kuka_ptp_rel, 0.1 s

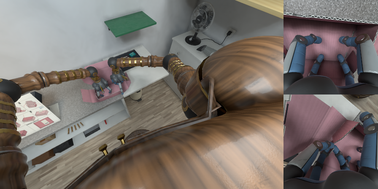R joints 38 62 -97 93 60 -84 -17, 679 -125 50, 4 0 -100, 25 97 1, 0, tips 0 3 172, 116 -1 176, -3 20 178, -14 1 180. L joints 18 85 -123 83 88 -57 22, 692 45 24, 0 0 -100, -71 71 0, 77, tips 0 49 179, 49 -3 180, 1 -48 180, -47 0 180. Torso joints 522. Base. Camera 94 -34 848, 40 -24 -88, -51 -86 0

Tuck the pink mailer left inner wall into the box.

R: PTP_REL {A1 0.08, A2 0.15, A3 0.11, A4 0.32, A5 0.12, A6 -0.22, A7 0.13}
L: PTP_REL {A1 1.91, A2 2.26, A3 0.96, A4 3.67, A5 0.49, A6 0.40, A7 0.36}
L: GRIP(78.0)
L: SET_thumb({thumb_x 0.0, thumb_y -3.0, thumb_z -0.4})
L: SET_index({index_x -4.5, index_y 2.4, index_z -0.6})
L: SET_middle({middle_x -1.8, middle_y 4.7, middle_z -0.5})
SET_torso({t1 -2.6})
